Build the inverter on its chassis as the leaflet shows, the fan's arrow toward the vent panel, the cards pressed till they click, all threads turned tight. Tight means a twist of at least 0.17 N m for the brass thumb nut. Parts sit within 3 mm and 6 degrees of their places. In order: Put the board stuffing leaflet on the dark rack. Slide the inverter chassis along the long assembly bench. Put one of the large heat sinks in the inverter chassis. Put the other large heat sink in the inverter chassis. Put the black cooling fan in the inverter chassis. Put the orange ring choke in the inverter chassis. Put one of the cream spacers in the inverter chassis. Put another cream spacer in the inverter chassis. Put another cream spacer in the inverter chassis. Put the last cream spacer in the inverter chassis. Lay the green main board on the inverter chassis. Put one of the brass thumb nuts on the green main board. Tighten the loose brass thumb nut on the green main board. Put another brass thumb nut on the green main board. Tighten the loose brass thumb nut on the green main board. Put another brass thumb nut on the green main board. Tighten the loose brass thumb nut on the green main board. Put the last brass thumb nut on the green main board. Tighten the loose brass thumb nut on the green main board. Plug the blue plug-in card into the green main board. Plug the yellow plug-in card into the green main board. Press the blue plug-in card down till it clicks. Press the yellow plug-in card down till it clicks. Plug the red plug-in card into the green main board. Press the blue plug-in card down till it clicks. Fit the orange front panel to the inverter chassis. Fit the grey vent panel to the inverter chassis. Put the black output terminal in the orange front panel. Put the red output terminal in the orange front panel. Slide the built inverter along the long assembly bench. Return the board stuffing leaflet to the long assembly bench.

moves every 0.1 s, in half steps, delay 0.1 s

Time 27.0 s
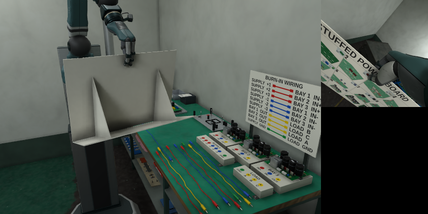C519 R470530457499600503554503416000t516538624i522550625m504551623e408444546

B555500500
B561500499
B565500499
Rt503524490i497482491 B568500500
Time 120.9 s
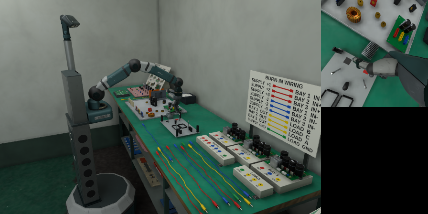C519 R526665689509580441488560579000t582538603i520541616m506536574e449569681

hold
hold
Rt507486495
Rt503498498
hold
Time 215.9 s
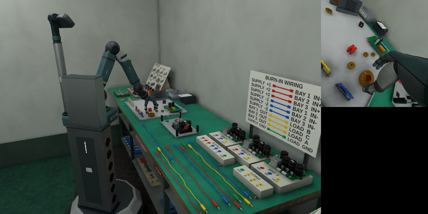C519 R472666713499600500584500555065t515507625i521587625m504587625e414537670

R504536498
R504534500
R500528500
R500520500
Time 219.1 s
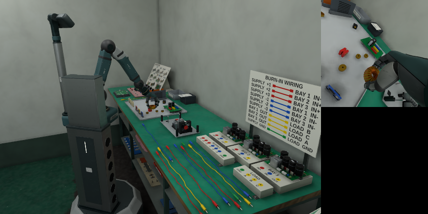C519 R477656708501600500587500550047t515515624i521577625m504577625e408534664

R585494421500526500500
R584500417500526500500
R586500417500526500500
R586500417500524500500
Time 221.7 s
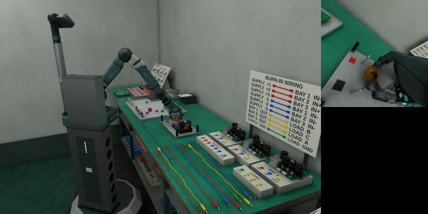C519 R521669667500600500600500509047t515515624i521576625m504577625e437547656

R500498500500500500500
R500498500
R500500500
R500512500
R500524500
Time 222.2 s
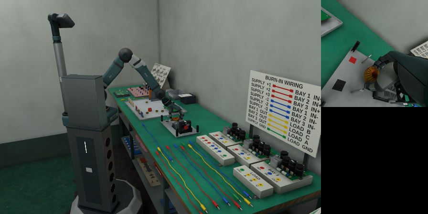C519 R521669668500600500600500509047t515515624i521576625m504577625e438548656

R500526500
R500518500
hold
R500502500
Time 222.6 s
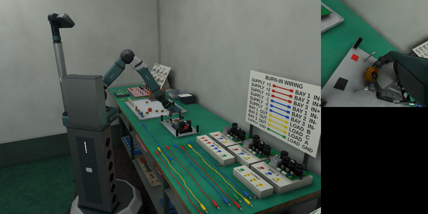C519 R521674668500600500600500509047t515515624i521576625m504577625e441550656

hold
hold
R500498500
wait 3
R500500500t501521496i500487497m501492498
Rt500504500i500498500m500499500
Rt500498500i500502500m500502500
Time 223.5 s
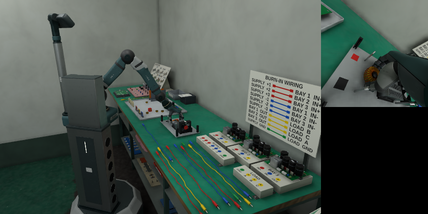C519 R521674668500600500600500509048t515514624i521576625m504577625e441550656

Rt500497500i499504500m500504500
Rt500493500i500508500m500508500
Ri500507500
Rt500497500i500504500m500503500
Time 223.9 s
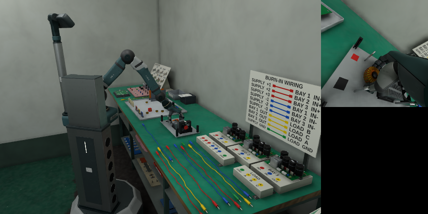C519 R521674668500600500600500509058t515509625i521582626m504583625e441550656

Rt501501500
Ri500499500
Rt500502500
hold
Rt500501500
hold
R500496500
R500486500
R500474498
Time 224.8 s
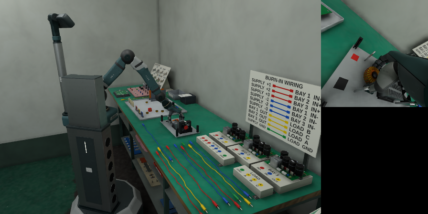C519 R521674668500600500600500509060t515509625i521584625m504585625e441550656

R500466498
R500466500
R500480500
R500494500
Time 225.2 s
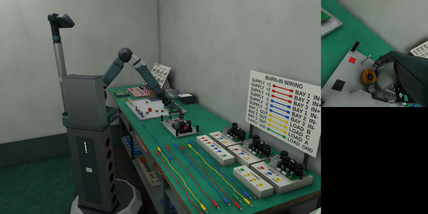C519 R521668667500600500600500509060t515509625i521584625m504585625e437547656

hold
hold
R500476500t500509500i500491500m500490500
R496452506t500511500i500488500m500488500
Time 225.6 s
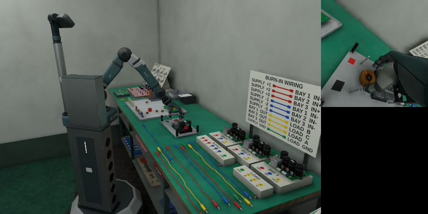C519 R521666667500600500600500509060t515509625i521584625m504584625e436547656

R472448530500492500500t500511500i500488500m500488500
R448462561500484500500t500511500i500489500m500489500
R431480580498480500500t500509500i500494500m500494500
R424492585500476500500t500504500i500496500m500495500
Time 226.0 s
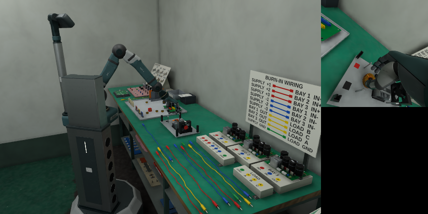C519 R514657676501600500599500516031t515523625i521569626m504569626e428541657

R424498589500476500500i500498500m500498500
R424500591500474502500t500505499i500495499m500497499
R422502593498472502500t500502500i500499500m500500499
R422500593500472500500i500501500
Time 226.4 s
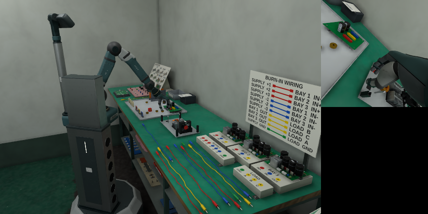C519 R496657695501600498593500537021t515528624i521564625m504565625e417537663

R422500593500472500500t500499500m500501500
R422500593500470500500
R420500593500470500500
R422500595500470500500
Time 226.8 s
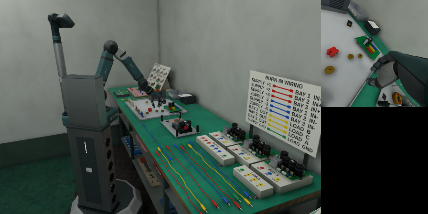C519 R482657711502600498585500553024t515527624i521566625m504566625e412535666

R420500595500468500500
R420500595500468500500
R420500595500468500500
R420500595500470500500
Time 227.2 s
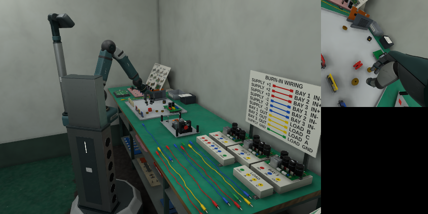C519 R464656732503600498568500573024t515527624i521566625m504566625e406535671

R418500595500470500500
R418500593500470500500
R418500593500470500500
R418500593500472500500
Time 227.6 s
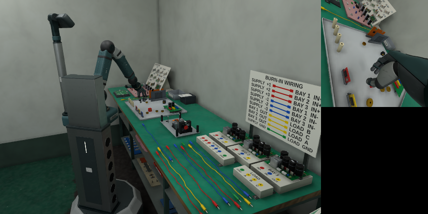C519 R449656750504600498551500586024t515527624i521566625m504566625e404536678

R418500593500472500500
R420502589500474500500
R429506577502478500500
R442510564502482500500
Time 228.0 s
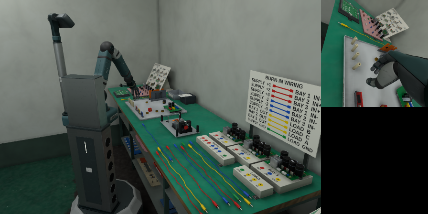C519 R435657766505600498536500593024t515527624i521566625m504566625e402538684

R461516542502488500500
R478518523
R489512511
hold
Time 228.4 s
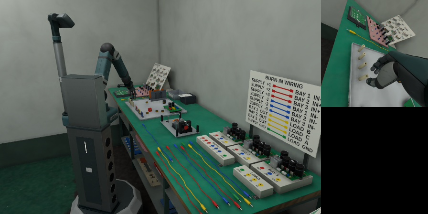C519 R428660774505600499529500596024t515527624i521566625m504566625e401541691

R498500502500500500500
hold
hold
hold
R500506500498494496500
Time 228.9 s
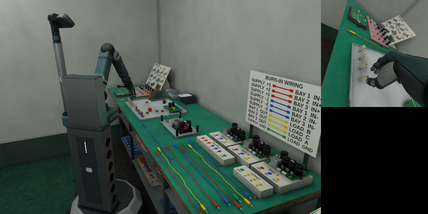C519 R428660774505600499529500596024t515527624i521566625m504566625e400541691

R500514500496490494500
R500526502496490494500
R500532502498492494500
R500530500
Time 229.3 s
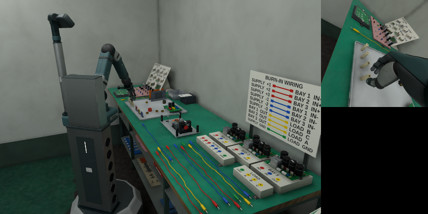C519 R428664774509600497523501597024t515527624i521566625m504566625e401542693

R500522498
R500512500
R500504500500500500500
hold
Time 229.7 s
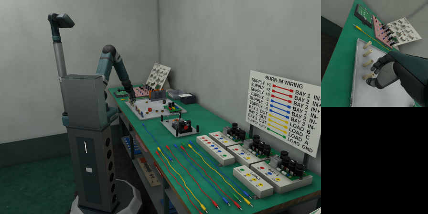C519 R428668774510599498522500598024t515527624i521566625m504566625e402545696

hold
Rt500505500i500495500m500496500
hold
Rt500505500i500494500m500496500
Rt500504500i500494500m500496500
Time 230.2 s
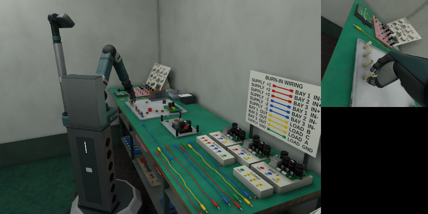C519 R428668774510599498522500598016t515531624i521562626m504563625e402545696

Rt500504500i500494500m500496500
Rt500504500i500494500m500496500
Rt500499500i500499500m500496501
Rm500496500
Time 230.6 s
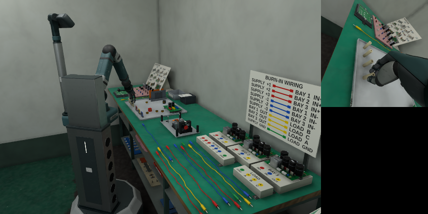C519 R428668774510599498522500598009t515534625i521558626m504559625e402545696

Ri500500499m500495500
Rm500494500
Rt500501500m500495500
Rt500506499i500496499m500500499
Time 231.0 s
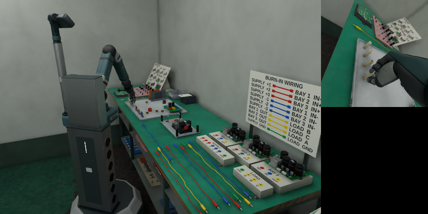C519 R428668774510599498522500598009t515532625i521558625m504553626e402545696

Rt500507498
Ri500496499
Rt500505499m500499500
Ri499495499m501498499
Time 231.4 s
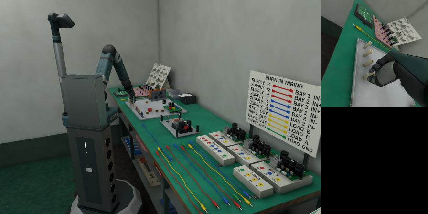C519 R428668774510599498522500598006t515535624i521557625m504555625e402545696

hold
hold
Rt501505499
R500496500
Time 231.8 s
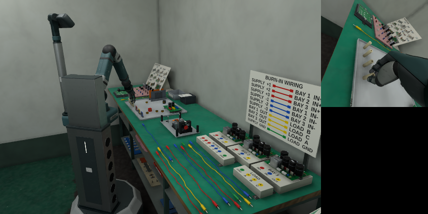C519 R428668774510599498522500598006t515534625i521556626m505554625e402545696

R500488500
R500478500
R500472500
R509472491500502500500
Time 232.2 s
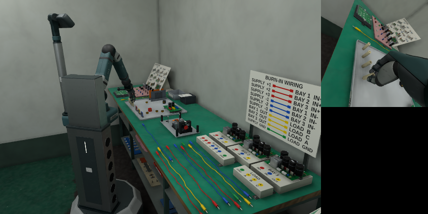C519 R428664774510599498522500598006t515534625i521556626m505554625e401543694

R522476475500506500500
R541482455500512500500
R560488434500518500500
R574490419500524500500
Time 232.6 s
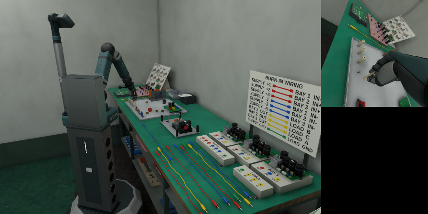C519 R436660765510599497530500596006t515534625i521556626m505554625e402539687

R578492415500526500500
R580492413498526500500t500507498m500499500
R580492413498526500500i500495498
R580492411498526498500
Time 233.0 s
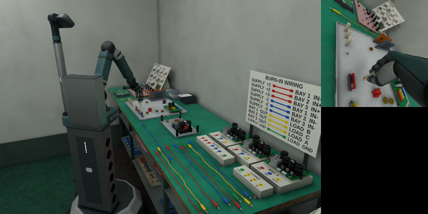C519 R449658750508600495545500589006t515534625i521556626m505554625e404537680

R582492411500528498500t500507498
R582492411500528500500
R582490411498528500500
R582490411498528500500
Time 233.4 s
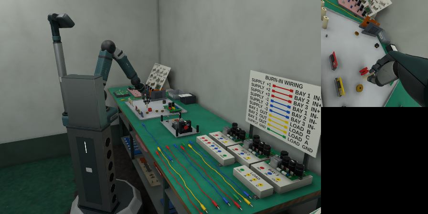C519 R467656730507600494564500577006t515534624i521556626m505554625e407535671

R582492409500530500500
R582492409500530500500
R580492409498528498500
R580492409498526498500
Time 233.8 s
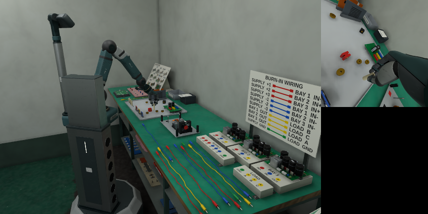C519 R481655715506600493577500564006t515534624i521556626m505554625e409535667

R582492409498528498500
R582492407498528500500
R580492407498526500500
R580492409498524498500
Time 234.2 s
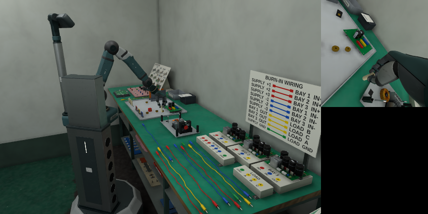C519 R499653694504600491589501546006t515534624i521556626m505554625e416536662

R580492409500524498500
R580490409500524500500
R578492407498522500500
R578492409498520498500
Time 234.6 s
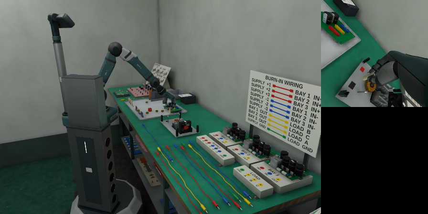C519 R513651679502600491595501532006t515534624i521556626m505554625e421538659

R578492409500520498500
R576492409500520500500
R576492411500518500500
R572492415498516498500
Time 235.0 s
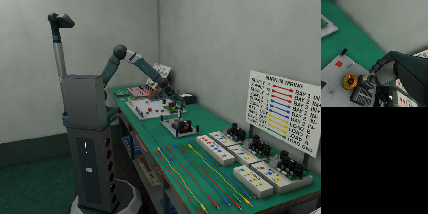C519 R531649658501600490599501516006t515534624i521556626m505554625e432543653

R563492424498514498500
R550494439500510498500
R535496458500506500500
R520498475500504500500t501506498
